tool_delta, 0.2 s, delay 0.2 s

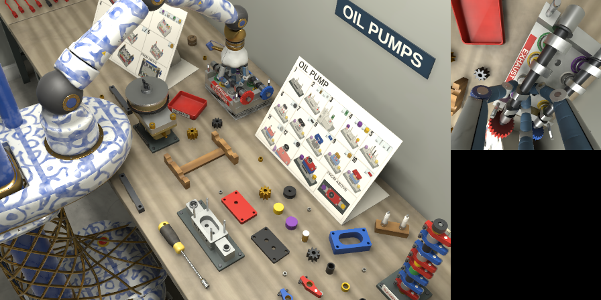R 34 1136 1325, -1 100 0, 84 1 54, 16, tips 0 -23 146, 10 7 147, -12 7 147. Base. Camera 1236, 0 74 67, 100 -1 0

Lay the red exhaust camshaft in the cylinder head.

R500500513501501500501t500526487i469481472m532481474 B500500500
